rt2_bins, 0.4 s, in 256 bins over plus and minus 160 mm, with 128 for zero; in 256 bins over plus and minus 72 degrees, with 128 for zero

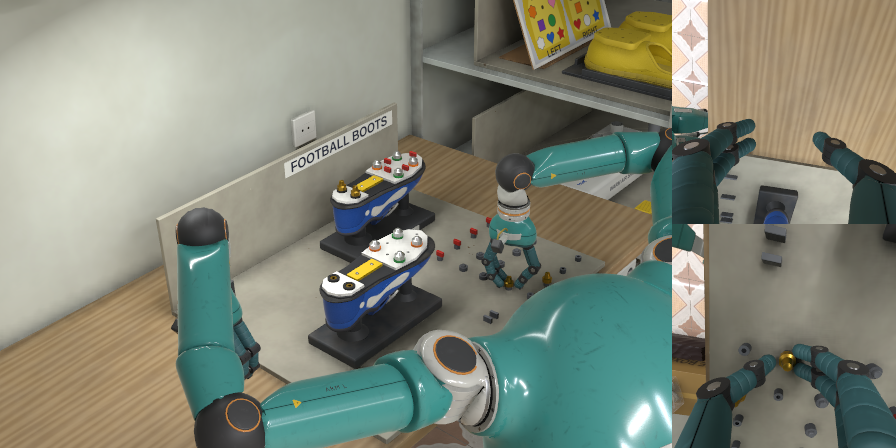R 441 -186 36, 0 -1 -100, 87 49 0, 18, tips 0 -17 145, 12 17 147, -12 18 146. L 349 458 177, 0 -1 -100, 91 41 0, 62, tips 0 40 145, 12 -39 146, -12 -39 147. Base. Camera -741 850 1076, 76 -42 -50, -51 -86 -5

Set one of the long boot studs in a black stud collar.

0 128 128 128 128 128 128 255 128 132 127 128 126 128 128 126 128 128 128 128 128 128 128 128 128 128 128 128 128 128 128 128 128 128 128 128
